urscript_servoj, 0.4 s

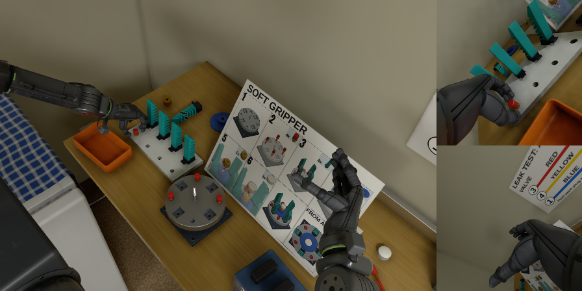R joints 9 53 3 117 106 -31 62, 515 -229 444, 17 97 17, 98 -15 -15, 81, tips 13 -10 103, 18 89 104, 3 90 105, -11 90 102, -24 88 86. L joints 57 65 -98 85 40 -14 46, 514 367 30, 6 -1 -100, -97 22 -6, 28, tips 13 -19 104, 20 -60 106, 5 -60 105, -9 -33 56, -18 -32 50. Torso joints 918. Base. Camera 118 -403 998, 43 45 -78, 72 -69 0
servoj([0.1498, 0.9236, 0.0593, 2.0334, 1.8539, -0.5475, 1.0881]) # right
rq_move(0) # right
set_thumb([0.013, -0.010, 0.103]) # right
set_index([0.018, 0.089, 0.104]) # right
set_middle([0.003, 0.090, 0.105]) # right
set_ring([-0.011, 0.090, 0.102]) # right
set_little([-0.024, 0.088, 0.086]) # right
servoj([0.9919, 1.1347, -1.7128, 1.4915, 0.6909, -0.2512, 0.8054]) # left
rq_move(166) # left
set_thumb([0.013, -0.019, 0.104]) # left
set_index([0.020, -0.060, 0.106]) # left
set_middle([0.005, -0.060, 0.105]) # left
set_ring([-0.009, -0.033, 0.056]) # left
set_little([-0.018, -0.032, 0.050]) # left
set_torso([0.918])
set_base([0.000, 0.000, 0.0000])

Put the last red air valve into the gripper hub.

servoj([0.9863, 1.1294, -1.7086, 1.4852, 0.6861, -0.2500, 0.8088]) # left
rq_move(201) # left
set_thumb([0.013, -0.023, 0.104]) # left
set_index([0.020, -0.052, 0.106]) # left
set_middle([0.005, -0.055, 0.105]) # left
set_little([-0.018, -0.033, 0.050]) # left
set_base([0.000, 0.000, -0.0002])
